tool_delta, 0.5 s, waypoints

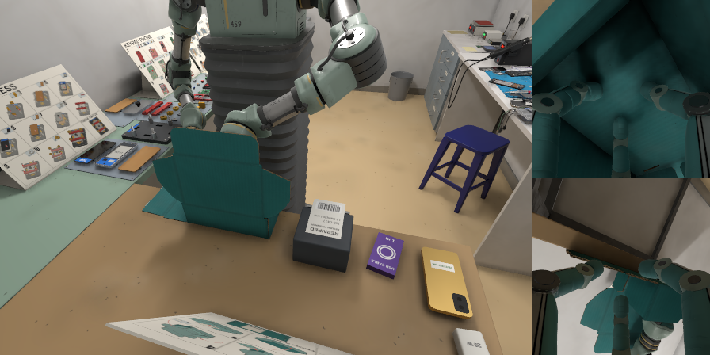R -278 547 745, 5 37 -93, 99 -10 1, 44, tips 0 -30 147, 26 15 147, -26 15 147. L -72 537 560, -1 100 -1, -40 -1 -92, 45, tips 0 32 147, 26 -15 146, -25 -15 147. Base. Camera 555, -3 61 79, 100 4 0

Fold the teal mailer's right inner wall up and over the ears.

R509496523501488501501t500501500i500500500m500500500 L502498508501500500515t500504501i506497502m491495503 B500500500
